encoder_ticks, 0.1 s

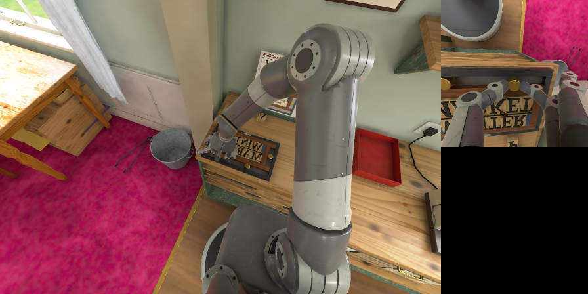R joints -19 42 24 120 -39 22 -25, 403 328 57, 0 12 -99, 3 99 12, 20, tips 0 -23 175, 30 102 174, 0 20 177, -30 95 176. Torso joints 886. Base. Camera 2 180 878, 46 17 -87, 35 -94 0
1827,2530,2322,3411,1605,2300,1760,20,0,-23,175,30,102,174,0,20,177,-30,95,176,886,0,0,2048

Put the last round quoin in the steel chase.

1822,2534,2318,3410,1603,2294,1765,6,0,-11,171,30,108,170,0,2,171,-30,95,176,886,0,0,2048
